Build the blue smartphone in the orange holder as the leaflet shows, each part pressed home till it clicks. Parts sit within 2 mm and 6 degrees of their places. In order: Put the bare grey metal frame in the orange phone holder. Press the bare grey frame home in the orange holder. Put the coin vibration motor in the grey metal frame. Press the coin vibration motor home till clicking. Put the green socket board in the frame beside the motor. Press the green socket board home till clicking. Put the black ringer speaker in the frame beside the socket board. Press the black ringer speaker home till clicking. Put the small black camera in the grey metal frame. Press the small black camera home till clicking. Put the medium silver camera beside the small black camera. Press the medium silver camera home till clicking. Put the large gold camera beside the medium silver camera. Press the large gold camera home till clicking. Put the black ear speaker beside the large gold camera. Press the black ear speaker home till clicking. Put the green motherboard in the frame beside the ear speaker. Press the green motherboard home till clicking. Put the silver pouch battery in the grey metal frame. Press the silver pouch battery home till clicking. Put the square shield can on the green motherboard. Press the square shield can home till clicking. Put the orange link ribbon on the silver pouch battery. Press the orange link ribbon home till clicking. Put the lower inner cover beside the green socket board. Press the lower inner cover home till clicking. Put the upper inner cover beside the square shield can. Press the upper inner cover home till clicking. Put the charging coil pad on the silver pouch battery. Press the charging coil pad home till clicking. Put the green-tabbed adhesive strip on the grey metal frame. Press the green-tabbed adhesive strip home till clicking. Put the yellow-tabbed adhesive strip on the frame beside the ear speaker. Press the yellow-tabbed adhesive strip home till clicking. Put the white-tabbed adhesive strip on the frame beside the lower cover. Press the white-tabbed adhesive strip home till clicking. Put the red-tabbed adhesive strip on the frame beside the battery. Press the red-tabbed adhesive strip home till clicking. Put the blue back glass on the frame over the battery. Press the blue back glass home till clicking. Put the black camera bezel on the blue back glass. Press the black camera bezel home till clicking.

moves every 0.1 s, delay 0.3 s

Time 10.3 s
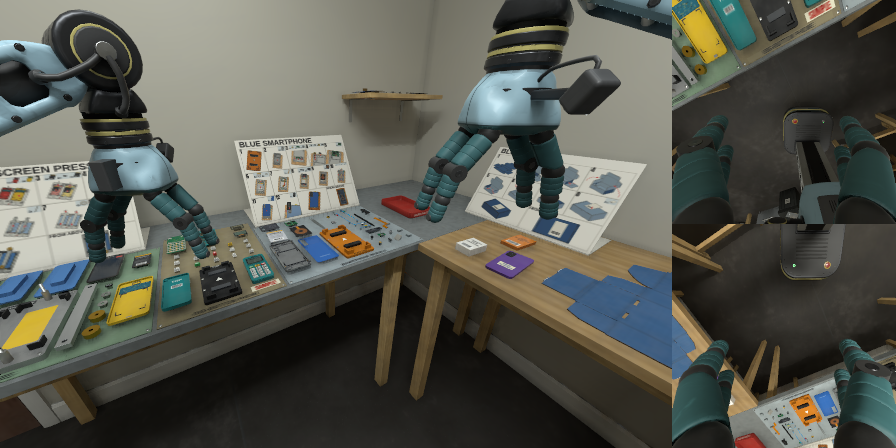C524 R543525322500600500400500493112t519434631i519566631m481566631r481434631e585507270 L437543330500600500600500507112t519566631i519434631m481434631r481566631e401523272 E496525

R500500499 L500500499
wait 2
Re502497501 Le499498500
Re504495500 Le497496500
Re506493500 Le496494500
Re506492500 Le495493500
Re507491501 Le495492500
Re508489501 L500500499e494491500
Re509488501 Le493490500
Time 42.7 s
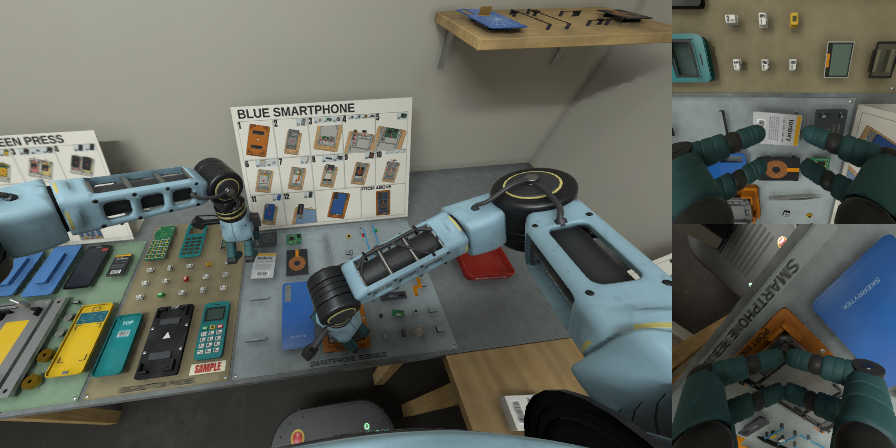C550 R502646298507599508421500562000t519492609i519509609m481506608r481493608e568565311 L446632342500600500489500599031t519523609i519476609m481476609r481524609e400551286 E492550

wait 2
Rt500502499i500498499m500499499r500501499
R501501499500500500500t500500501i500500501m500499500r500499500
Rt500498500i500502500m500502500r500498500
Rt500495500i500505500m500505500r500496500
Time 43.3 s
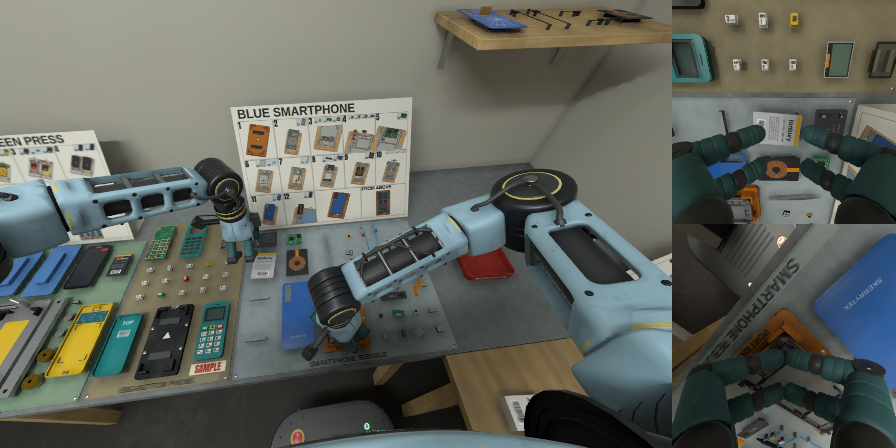C550 R502647298506599508421500562000t519492609i519509609m481506608r481493608e568565312 L446632342500600500489500599031t519523609i519476609m481476609r481524609e400551286 E492550

Rt500493500i500506500m500506500r500495500
Rt500493500i500507500m500505500
Rt500494501i500507501
Rm500502501r500498501
R500500500t500497502
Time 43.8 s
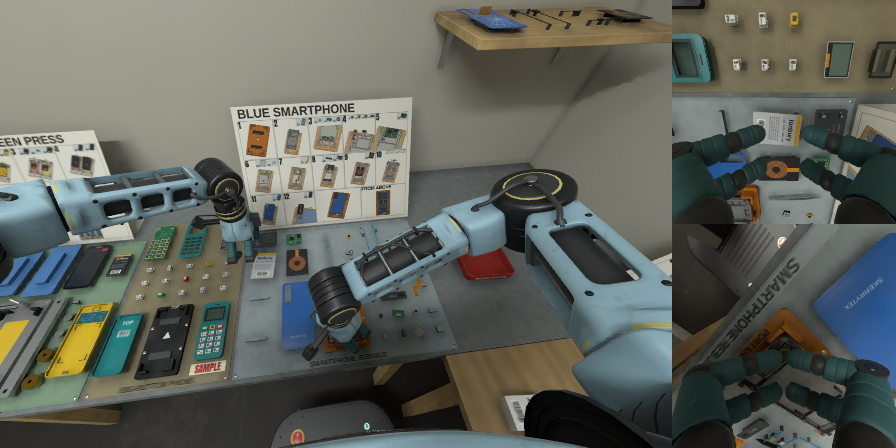C550 R502647298506599508421500562007t519489608i519511608m481511608r481489608e568566311 L446632342500600500489500599031t519523609i519476609m481476609r481524609e400551286 E492550

R500499500t500497501
R501497500t500501500i500499500m500498498r500502498
R501494499t500503499i500495498m500495497r500505497
R501493499t500506497i500492496m500493495r500507495
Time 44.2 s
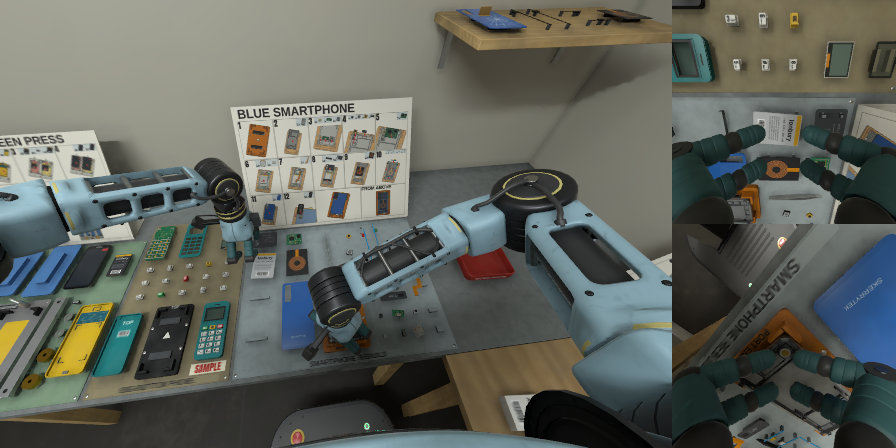C550 R502646298506599508421500562016t519485608i519516608m481513609r481487609e568565312 L446632342500600500489500599031t519523609i519476609m481476609r481524609e400551286 E492550

Ri500493496r500506496
Rt500499502i500501503m500504503r500496503
Rm500506504r500494504
Ri500504504
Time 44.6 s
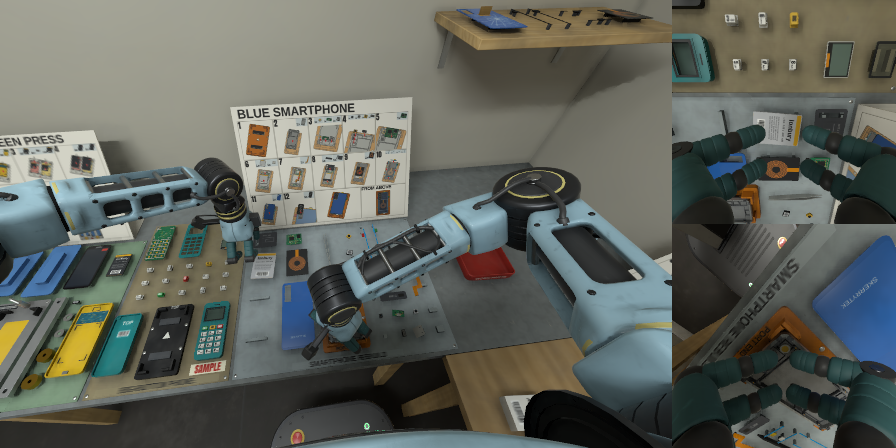C550 R502645298506599508421500562007t519488607i519511606m481508606r481492606e568565311 L446632342500600500489500599031t519523609i519476609m481476609r481524609e400551286 E492550

hold
R501500498499503500500
R502500497497507500500
R504501495495513501500
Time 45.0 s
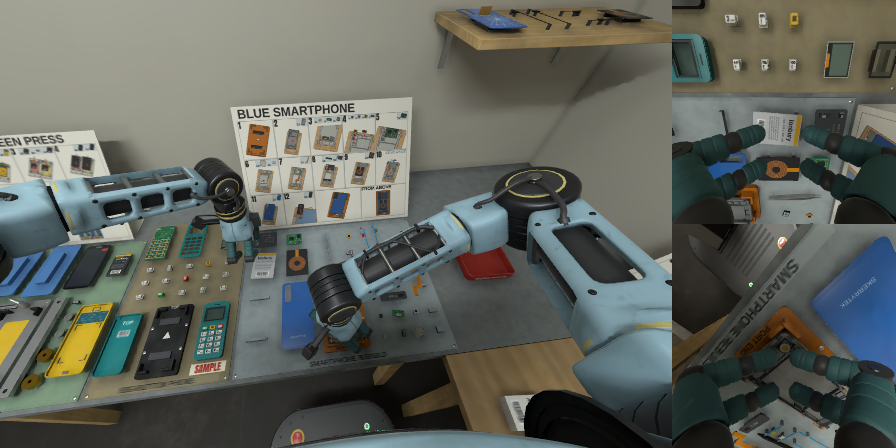C550 R502645298507599508421500562011t519487609i519513609m481513609r481487609e568565312 L446632342500600500489500599031t519523609i519476609m481476609r481524609e400551286 E492550

R506501493492520502500
R507501492492522502500e515505496
R506501493493519502500e513504496
R504502495495512501500e508501498
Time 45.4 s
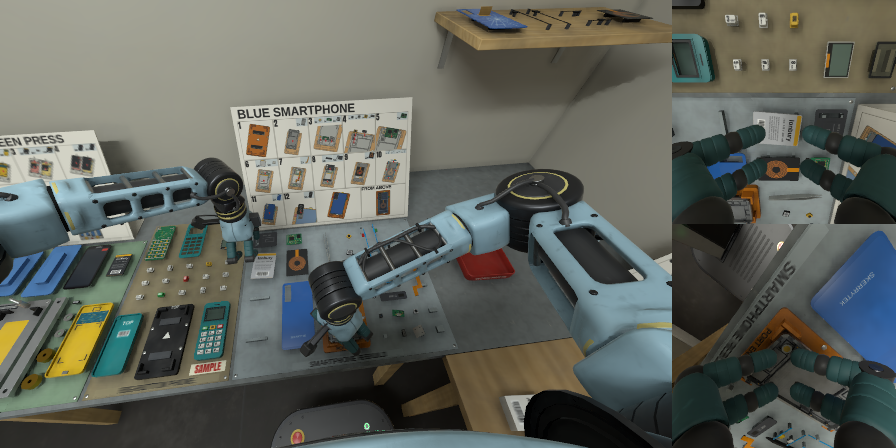C550 R503645296506600502430503571011t519487609i519513609m481513609r481487609e570566311 L446632342500600500489500599031t519523609i519476609m481476609r481524609e400551286 E492550

R502505497497506501500e504504498
R501507498
R501509499
R501508499
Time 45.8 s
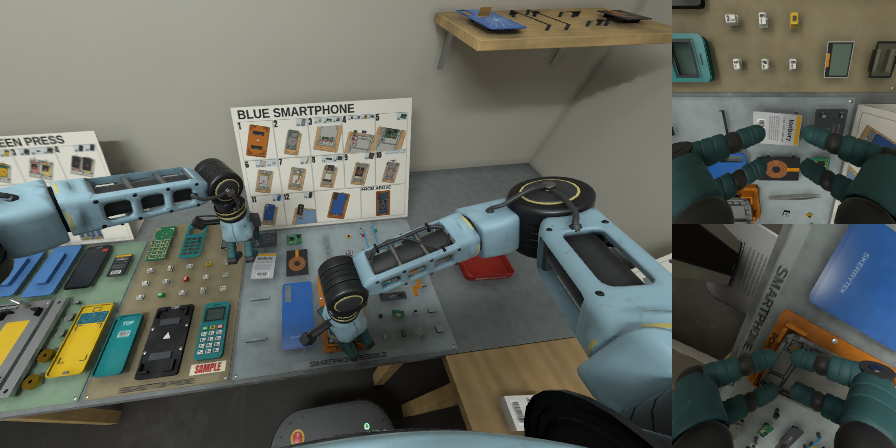C550 R504646294504600494443507582011t519487609i519513609m481513609r481487609e573567310 L445632342500600500489500599031t519523609i519476609m481476609r481524609e400552286 E492550

hold
hold
Ri500502503
R501499498i500502504
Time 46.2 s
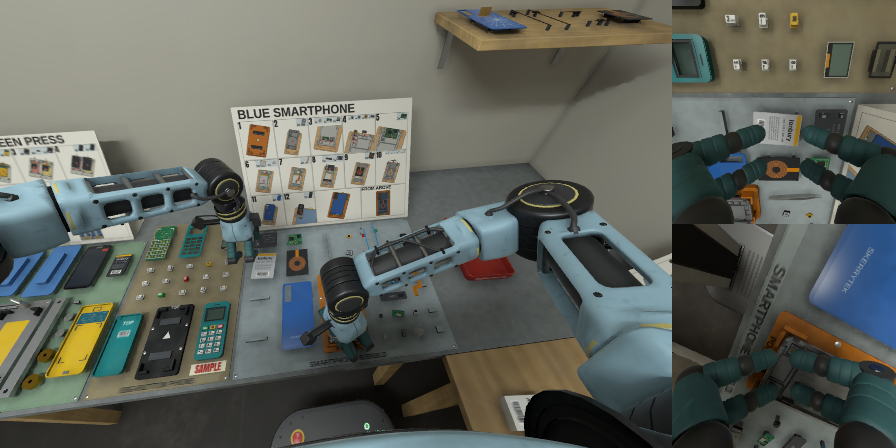C550 R504648295504600494444507583010t519487609i519512606m481513609r481487609e574569310 L446632342500600500489500599031t519523609i519476609m481476609r481524609e400552286 E492550

R501493498i500503505
R497488495
R488486490
R480487485i500500499
R475491482i500499498
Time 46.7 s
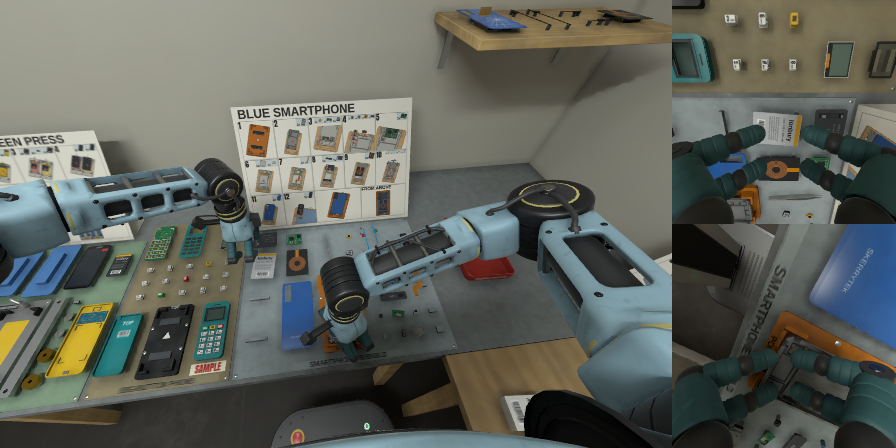C550 R504647294504600494444507583011t519487609i519514609m481513609r481487609e574568309 L446632342500600500489500599031t519523609i519476609m481476609r481524609e400552286 E492550

R479494485
R487497491
hold
hold
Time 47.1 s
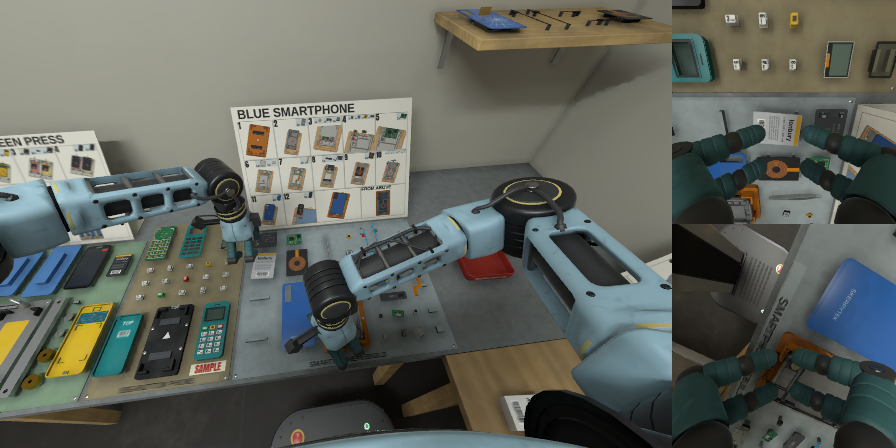C550 R497643289504600494444507582012t519487609i519514609m481513609r481487609e566569311 L446632342500600500489500599031t519523609i519476609m481476609r481524609e400552286 E492550

hold
hold
hold
hold
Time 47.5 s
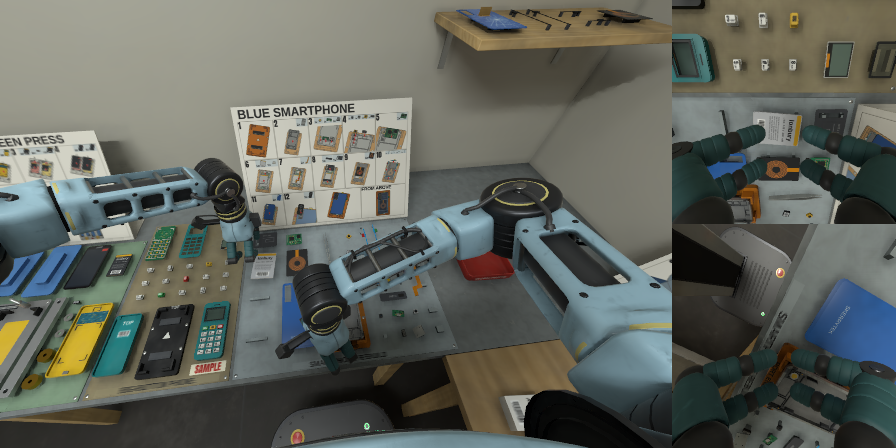C550 R496642288504600494444507582011t519487609i519514609m481513609r481487609e565569311 L446632342500600500489500599031t519523609i519476609m481476609r481524609e400552286 E492550

R501500499
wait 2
R507500502501497500500i500499500
R514499506501492500500
R526499513502485500500e524487499
R536499519502479500500e534483497
R545499524503474500500e543481493
